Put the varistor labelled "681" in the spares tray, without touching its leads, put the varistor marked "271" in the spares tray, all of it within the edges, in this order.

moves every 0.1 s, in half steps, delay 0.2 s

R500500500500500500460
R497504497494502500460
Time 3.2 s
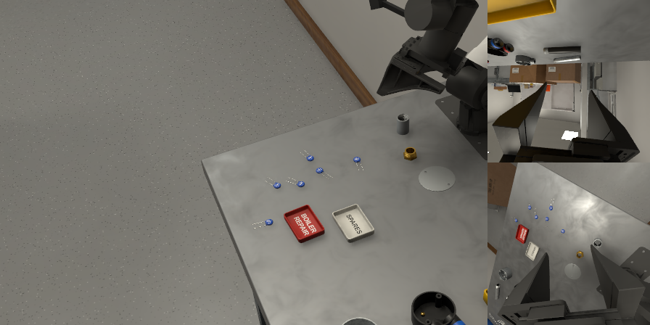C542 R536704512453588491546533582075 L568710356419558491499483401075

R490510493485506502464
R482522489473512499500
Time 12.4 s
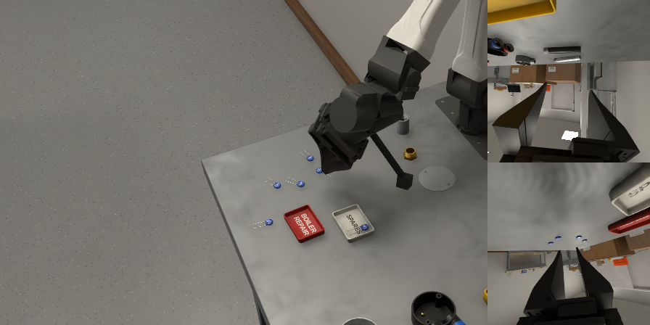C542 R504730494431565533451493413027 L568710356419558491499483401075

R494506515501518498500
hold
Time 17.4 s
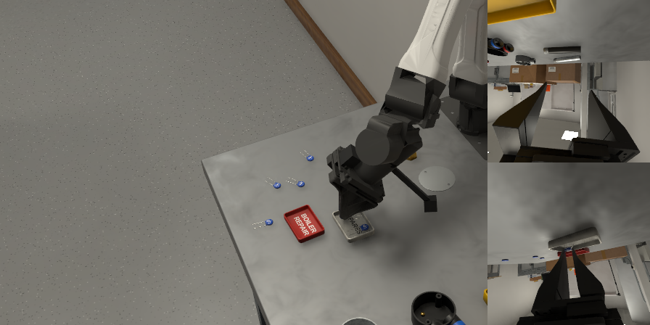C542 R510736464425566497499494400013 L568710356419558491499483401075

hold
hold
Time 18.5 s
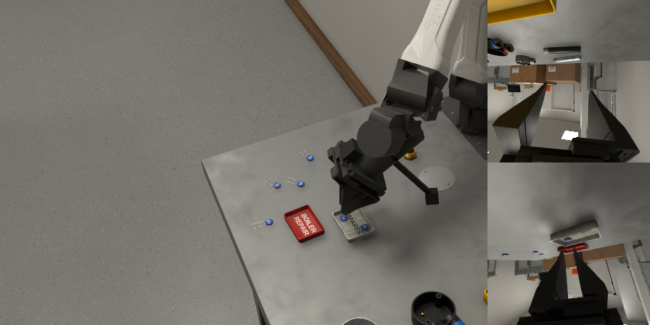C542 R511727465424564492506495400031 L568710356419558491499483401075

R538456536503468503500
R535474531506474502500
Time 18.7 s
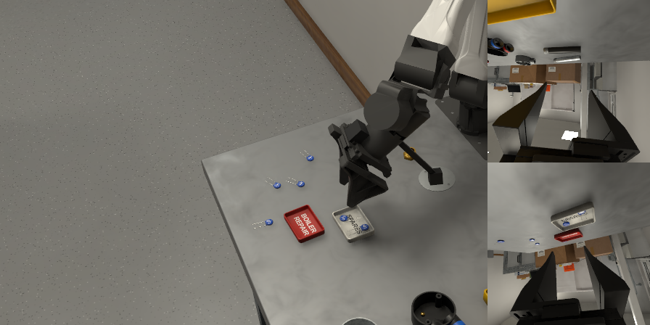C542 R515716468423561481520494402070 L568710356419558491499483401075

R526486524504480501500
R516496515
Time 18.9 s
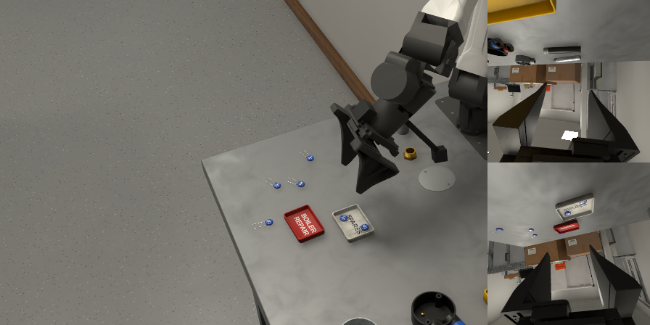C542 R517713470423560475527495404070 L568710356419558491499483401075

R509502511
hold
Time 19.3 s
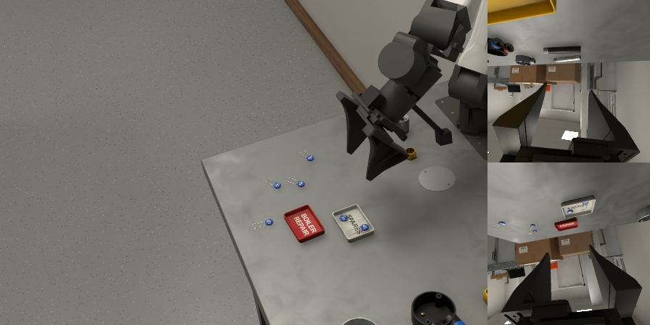C542 R519711472424559471532495405070 L568710356419558491499483401075

hold
hold
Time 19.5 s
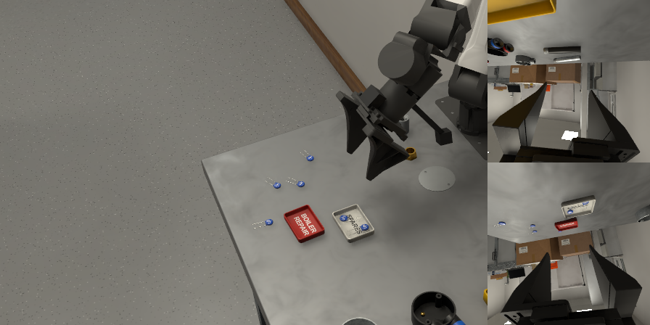C542 R519711472424559471532495405070 L568710356419558491499483401075

hold
hold
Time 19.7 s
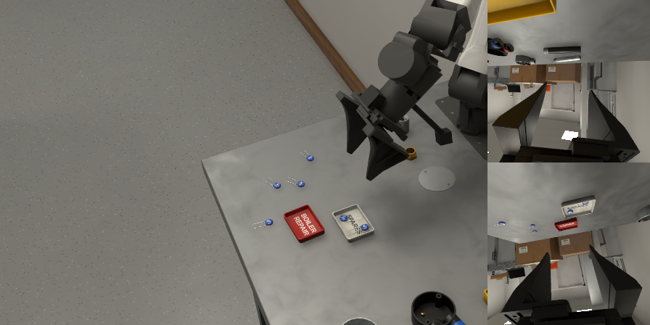C542 R519711472424559471532495405070 L568710356419558491499483401075

hold
hold
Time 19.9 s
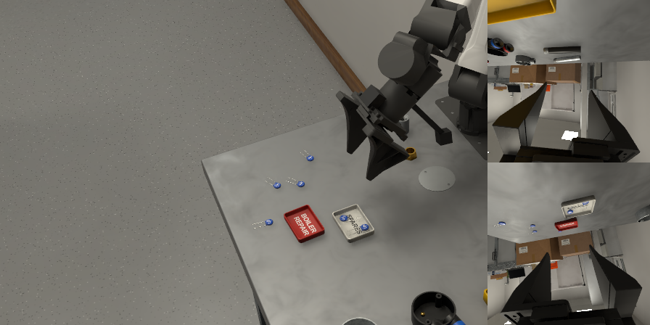C542 R519711472424559471532495405070 L568710356419558491499483401075

hold
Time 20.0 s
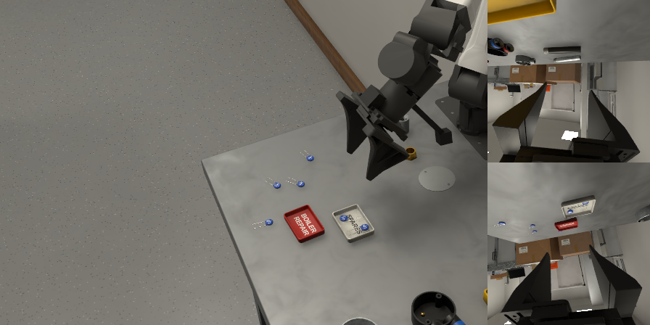C542 R519711472424559471532495405070 L568710356419558491499483401075

hold
hold
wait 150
done
